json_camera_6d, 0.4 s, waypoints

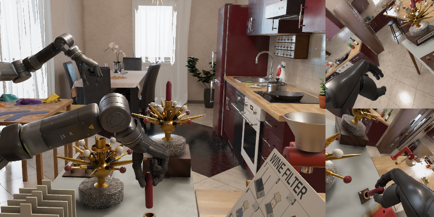R -36 186 872, -2 98 20, 81 -10 58, 14, tips 15 30 124, 24 58 125, 7 60 125, -10 40 59, -21 40 54. L -334 -119 1585, 7 98 20, -99 8 -7, 25, tips 15 -27 124, 23 -67 126, 6 -67 126, -10 -40 66, -21 -39 59. Base. Camera 1391, 2 -98 -20
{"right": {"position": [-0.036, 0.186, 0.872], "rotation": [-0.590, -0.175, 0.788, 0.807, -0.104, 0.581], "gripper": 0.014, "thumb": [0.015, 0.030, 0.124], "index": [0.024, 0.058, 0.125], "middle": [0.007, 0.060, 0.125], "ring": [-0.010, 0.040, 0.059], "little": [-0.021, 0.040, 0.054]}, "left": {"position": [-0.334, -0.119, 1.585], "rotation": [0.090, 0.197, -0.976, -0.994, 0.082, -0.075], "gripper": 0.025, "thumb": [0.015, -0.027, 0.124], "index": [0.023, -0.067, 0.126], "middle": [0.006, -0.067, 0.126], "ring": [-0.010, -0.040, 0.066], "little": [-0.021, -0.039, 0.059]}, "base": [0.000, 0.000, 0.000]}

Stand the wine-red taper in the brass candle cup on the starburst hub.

{"right": {"position": [-0.072, 0.102, 0.886], "rotation": [-0.590, -0.175, 0.788, 0.807, -0.103, 0.582], "gripper": 0.000, "thumb": [0.016, 0.038, 0.122], "index": [0.023, 0.053, 0.124], "middle": [0.006, 0.057, 0.123], "ring": [-0.010, 0.041, 0.057], "little": [-0.021, 0.042, 0.052]}, "left": {"position": [-0.334, -0.119, 1.585], "rotation": [0.090, 0.197, -0.976, -0.994, 0.083, -0.075], "gripper": 0.025, "thumb": [0.015, -0.026, 0.124], "index": [0.023, -0.067, 0.126], "middle": [0.006, -0.067, 0.126], "ring": [-0.010, -0.040, 0.066], "little": [-0.021, -0.039, 0.059]}, "base": [0.000, 0.000, 0.000]}
